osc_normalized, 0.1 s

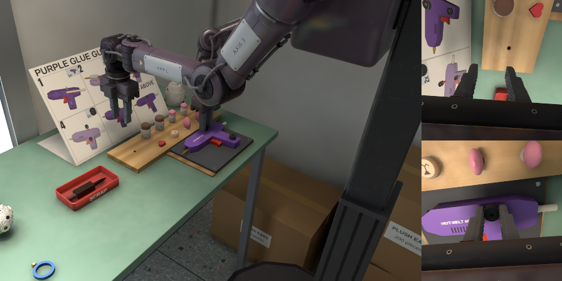R 440 -75 52, 0 0 -100, -4 -100 0, 21. L 589 154 132, 0 0 -100, -100 0 0, 40. Base. Camera -154 832 705, 44 -71 -55, -82 -56 6

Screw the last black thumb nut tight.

[0.002, 0.000, -0.002, -0.001, -0.001, -0.360, 0.79, 0.000, 0.000, 0.000, 0.000, 0.000, 0.000, 0.27, 0.000, 0.000, 0.000]
